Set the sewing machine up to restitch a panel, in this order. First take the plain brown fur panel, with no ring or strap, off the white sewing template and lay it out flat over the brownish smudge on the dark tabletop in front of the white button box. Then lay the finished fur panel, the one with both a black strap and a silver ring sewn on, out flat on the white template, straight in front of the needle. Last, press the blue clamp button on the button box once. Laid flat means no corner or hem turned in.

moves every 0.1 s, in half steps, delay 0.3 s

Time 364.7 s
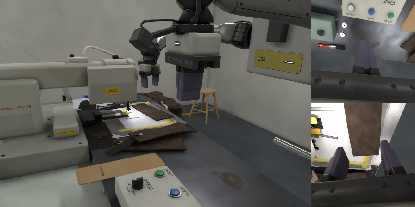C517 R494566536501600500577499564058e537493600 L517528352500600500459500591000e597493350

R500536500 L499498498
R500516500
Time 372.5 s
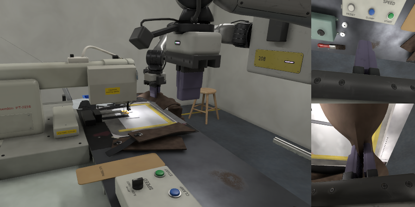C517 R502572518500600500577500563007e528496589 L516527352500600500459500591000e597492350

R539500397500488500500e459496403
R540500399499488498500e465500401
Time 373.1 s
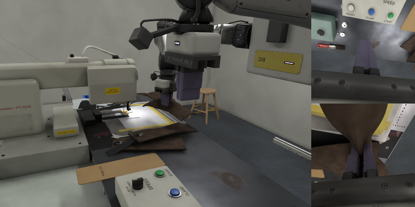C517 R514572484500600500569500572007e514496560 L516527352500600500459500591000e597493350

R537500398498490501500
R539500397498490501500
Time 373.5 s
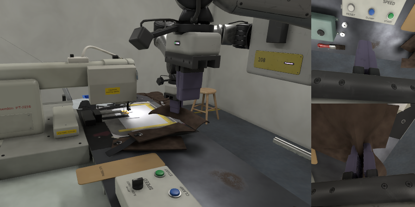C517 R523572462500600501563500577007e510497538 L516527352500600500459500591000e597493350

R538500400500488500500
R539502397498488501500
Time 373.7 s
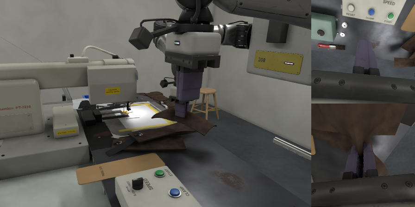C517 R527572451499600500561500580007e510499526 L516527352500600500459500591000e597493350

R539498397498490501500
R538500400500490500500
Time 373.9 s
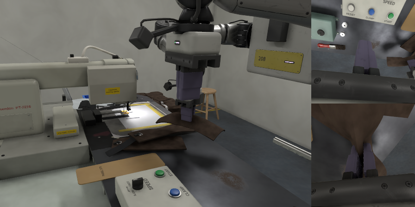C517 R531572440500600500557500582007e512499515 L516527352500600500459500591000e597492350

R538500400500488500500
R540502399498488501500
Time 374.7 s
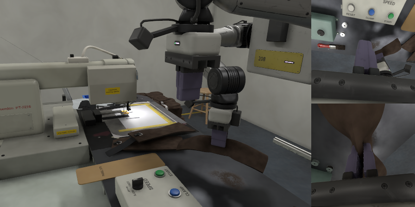C517 R548574397500600500543500590007e532507474 L516527352500600500459500591000e597493350

R498558501
R497542499498500501500
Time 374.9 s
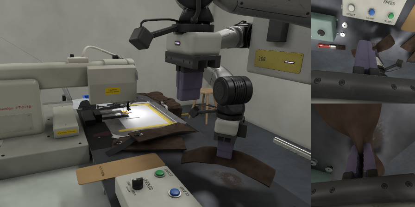C517 R550581392500600500542500591007e537512470 L517527352500600500459500591000e597493350

R497532499
R498526501500500500540
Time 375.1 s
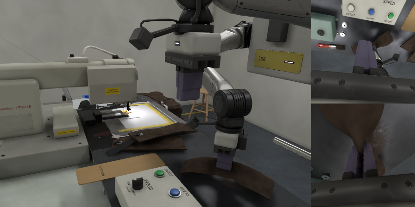C517 R550589392500600501542499591007e539517468 L516528352500600500459500591000e597493350

R501516502500500500540
R501506502500500500540
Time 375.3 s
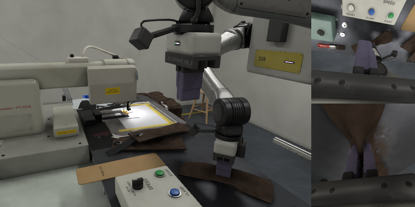C517 R550593392500600500542500591007e540520468 L517527352500600500459500591000e597493350

R499506503500500500540
R499506503500500500540
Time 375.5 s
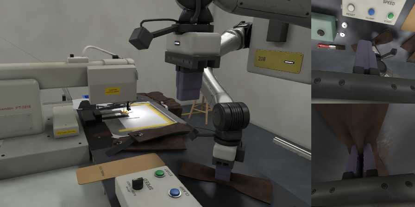C517 R550596392500600500542500591007e541521468 L516527352500600500459500591000e597493350

R501506502500500500540
R501506502500500500534
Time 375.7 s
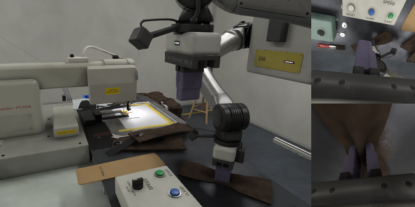C517 R550596392500600500542500591018e541522468 L516527352500600500459500591000e597493350

hold
hold
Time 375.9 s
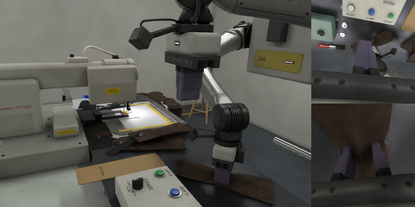C517 R550596392500600500542500591036e541522468 L516527352500600500459500591000e597493350

hold
hold
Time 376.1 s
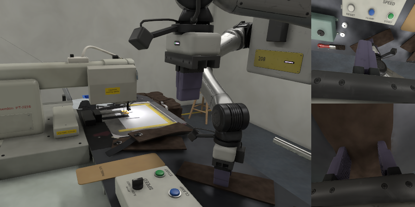C517 R550596392500600500542500591054e541522468 L516527352500600500459500591000e597493350

hold
R499478503
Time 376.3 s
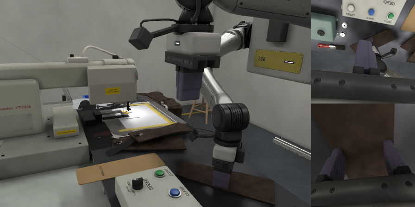C517 R550596392500600500542500591069e541522468 L516527352500600500459500591000e597493350

R499448506501500502515
R489428524500504500500
R480426546500510500500 L499502503
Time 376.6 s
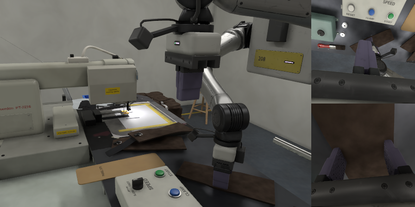C517 R550596392500600500542500591069e541522468 L516527352500600500459500591000e597493350

R466450574500518500500 L497516521506504501500
R461478591502522499500 L496532543513510501500
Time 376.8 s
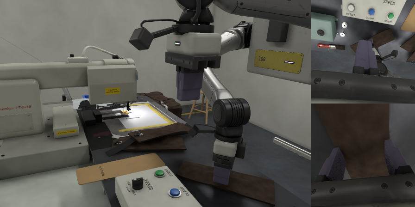C517 R550591392500600500542500591070e539518469 L517528352500600500459500591000e597493350

R459494602502524499500 L498548563518514503500
R459496602502526499500e444476595 L495558577522516505500
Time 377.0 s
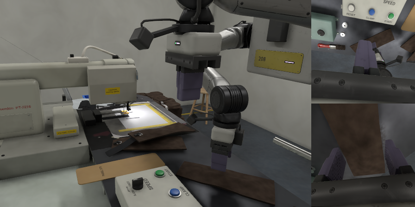C517 R548583397500600500545501589077e533512473 L517528352500600500459500591000e597493350

R456496602500526500500e452476592 L494562584524518504500e493538504
R456498602500524500500e459480595 L496564586524518504500
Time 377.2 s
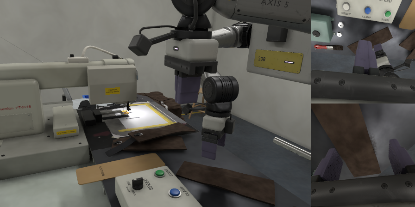C517 R544580406500600500552501586084e526509482 L516531356499600504462496593000e597495350

R456496602502524499500 L494562584525518505500
R459498602502524499500 L496566583527518504500
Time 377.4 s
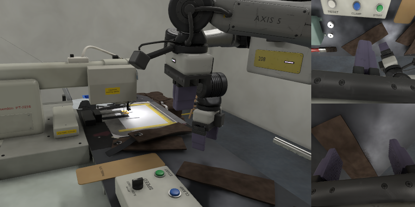C517 R539580417500600500559500580084e520507492 L516537364498599512468488594000e597500350

R460496597500524500500 L496564583525520503500
R463496590500522500500 L496562583524520504500
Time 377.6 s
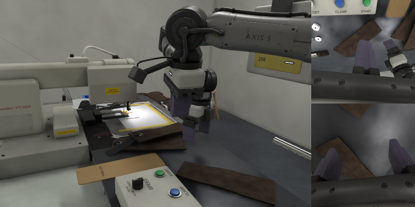C517 R535579427499600499566501575084e516504502 L515544373498598521475479595000e596503351

R471498570502518499500 L496562583524518504500
R481500548502512499500 L496562583524518504500
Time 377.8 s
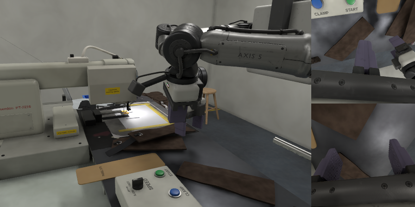C517 R530579438500600500573500568084e512503513 L514551382498595530482470594000e595509352

R491500523 L497560578524516504500
L496552571522516505500e485542529
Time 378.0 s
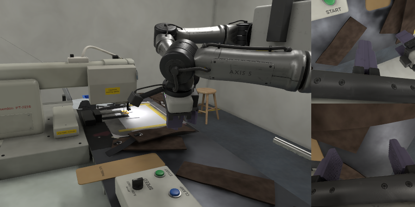C517 R526579448500600499578501562084e510502523 L514557391499592539489462592000e594515354

L498540556517512504500
L499526536511508502500
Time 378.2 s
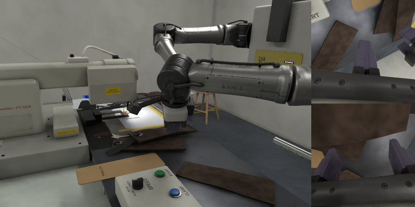C517 R524579454500600500581500558084e510502528 L513564401501588547496453588000e592521357

L499514517506504501500
L499504506
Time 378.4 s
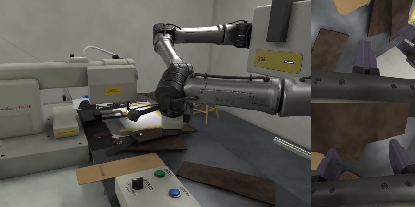C517 R523579455500600500582500558084e510502529 L513570409503584554502446584000e590526361

hold
hold
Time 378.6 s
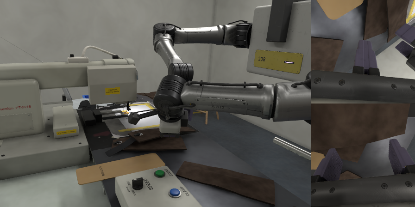C517 R523579455500600500582500558084e510502529 L513573413504582557505442582000e589529363

R490510521 L495514522
R480522543 L490530547
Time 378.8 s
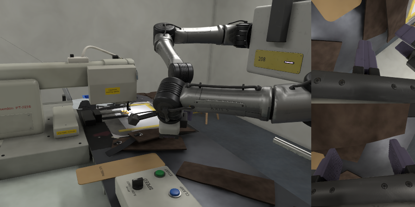C517 R523579455500600500582500558084e510502529 L513574414504581558506442581000e589529363

R472532563500498500500e501506549 L485544573
R471538566500496500500 L483550582
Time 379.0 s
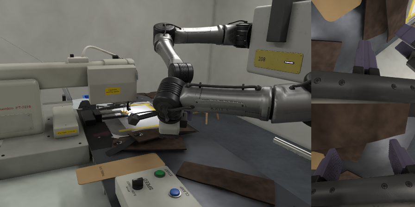C517 R523579455500600500582500558084e510502529 L513574414504581558505442581000e589529363

R479546545 L484552572
R489552524 L487552558
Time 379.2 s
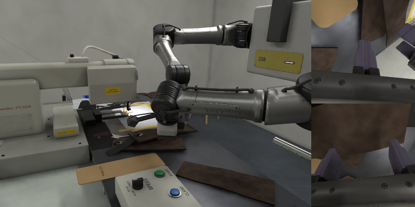C517 R520582460500600500581500558084e510503533 L511578420504581558506442581000e587531366

R497546507 L492548536
R499536503 L495546518
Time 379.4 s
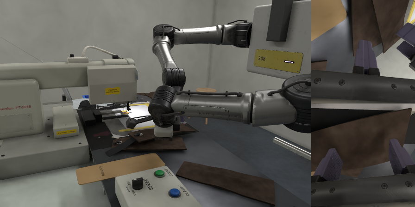C517 R517586467500600500581500559084e510503539 L509583429504581558506442581000e584534371

R500530500 L496538505
R500524500 L498528501
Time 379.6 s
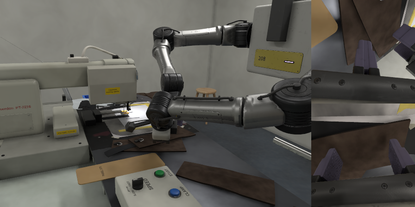C517 R516592469500600500580500559084e510507541 L508589435504581558506442581000e581537377

R502514499 L500514500
L502510499
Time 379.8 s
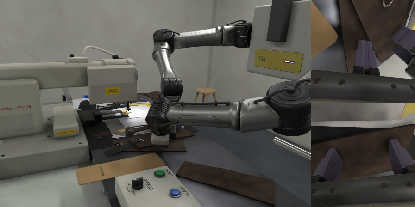C517 R516595469500600500580500559084e510509541 L507594436504581558505442581000e580539380

hold
hold
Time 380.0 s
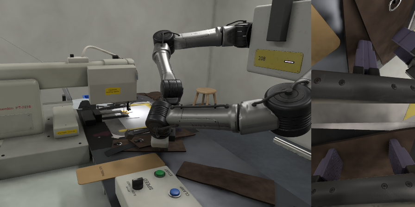C517 R516596469500600500580500559084e511510540 L507595436504581558506442581000e580541381

R499510510 L500510507
R494510520 L495510518
R488510536 L490510533e483498522
R482510550 L485510547
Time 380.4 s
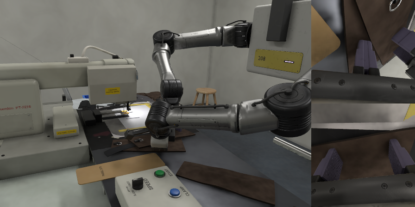C517 R516596469500600500580500559084e511510540 L507595436504581558506442581000e580541381

R479508561503500498500 L483510558
R478508566e507490548 L482510564
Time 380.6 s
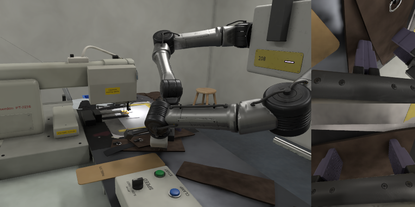C517 R516596470500600499580500559084e511510542 L506595437504581558506442581000e579541383

R478508566e507488545 L480510562
R483510558499500503500e510494548 L482510554
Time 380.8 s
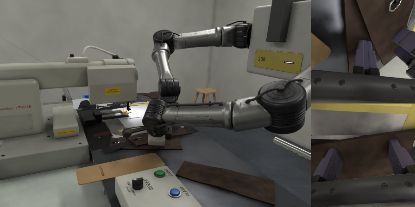C517 R513596474500600499581500559084e511510546 L504595441504581558506442581000e577540386

R497510547 L490510540
R514510544 L497510528
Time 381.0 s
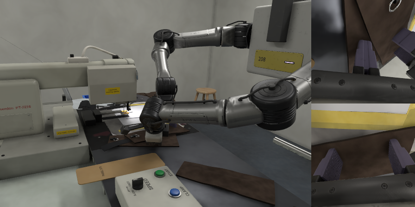C517 R511596479501600500580499559084e512509550 L502595447504581558506442581000e574540391

R531510544 L501510516
R545510545 L504510510
